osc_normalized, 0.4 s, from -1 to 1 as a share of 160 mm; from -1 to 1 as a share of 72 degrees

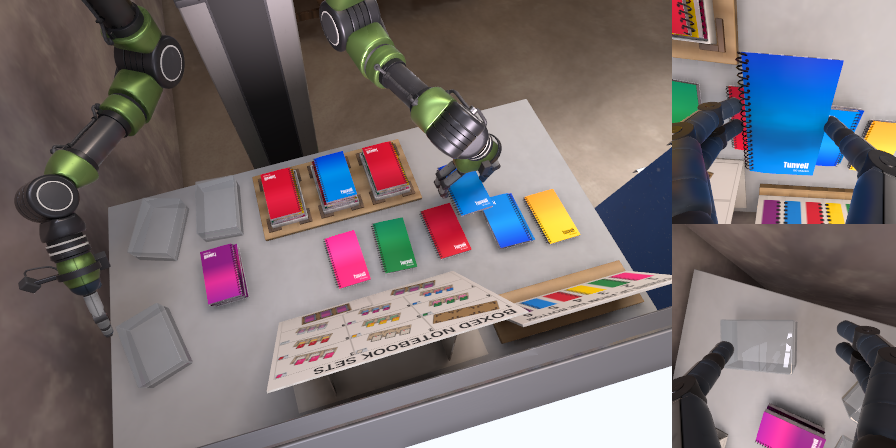R 468 -421 160, 30 -29 -91, -91 -37 -19, 102, tips 0 -60 146, 12 59 147, -12 59 146. L 402 383 106, 0 2 -100, -1 100 2, 78, tips 0 47 145, 12 -48 146, -12 -48 146. Base. Camera 755 26 881, -40 6 -91, 27 96 -6

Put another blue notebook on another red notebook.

[0.000, 0.000, 0.000, 0.000, 0.000, 0.000, -0.62, 0.000, 0.000, 0.000, 0.000, 0.000, 0.000, 0.000, 0.000, 0.000, -0.408, -0.437, 0.063, 0.001, -0.004, -0.001, 0.00, 0.000, 0.000, 0.000, 0.000, 0.000, 0.000, 0.000, 0.000, 0.000, 0.000, 0.000, 0.000]
